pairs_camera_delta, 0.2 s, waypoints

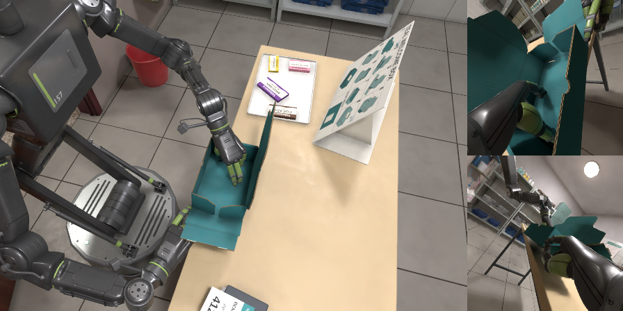R -134 212 974, 33 -7 94, 34 -92 -19, 0, tips 33 78 95, 29 112 121, 5 41 64, -10 38 59, -22 38 55. L -16 45 1078, 5 61 79, -52 -66 54, 88, tips 15 6 125, 24 -98 126, 10 -95 126, -10 -40 66, -22 -39 60. Base. Camera 1759, 0 -55 -83

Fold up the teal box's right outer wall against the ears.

R: position x=-2 y=+9 z=+6 rotation rx=-0.1 ry=-0.1 rz=+0.1 index index_x=+0 index_y=-2 index_z=+1 middle middle_x=+0 middle_y=-1 middle_z=+0 ring ring_x=+0 ring_y=+0 ring_z=+0 little little_x=+0 little_y=-1 little_z=+1 | L: position x=+0 y=+0 z=+1 rotation rx=+0.4 ry=-0.1 rz=+0.3 grip=+4 thumb thumb_x=+1 thumb_y=+1 thumb_z=+0 index index_x=+0 index_y=-1 index_z=-1 middle middle_x=-2 middle_y=-5 middle_z=-1 ring ring_x=+0 ring_y=+0 ring_z=+0 little little_x=+1 little_y=+0 little_z=+0 | base forward=+0 left=+0 turn_left=+0.0
